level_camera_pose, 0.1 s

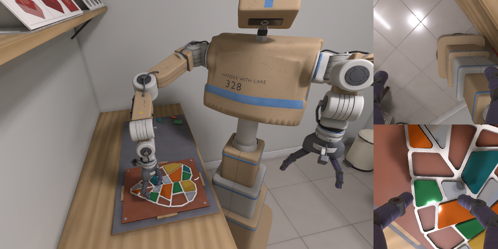R -160 692 565, 0 100 0, 48 0 88, 60, tips 0 -39 146, 0 37 146. L 357 469 423, 0 100 0, -87 0 49, 126, tips 0 75 146, 0 -74 147. Base. Camera 753, -2 55 84, 100 3 0
R460673391500600500548500588060t500500500i500500500 L589617356500600500413500549126t500500500i500500500 B500500500

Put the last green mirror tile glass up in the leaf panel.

R456673403500600500555500583061t500499500i500501500
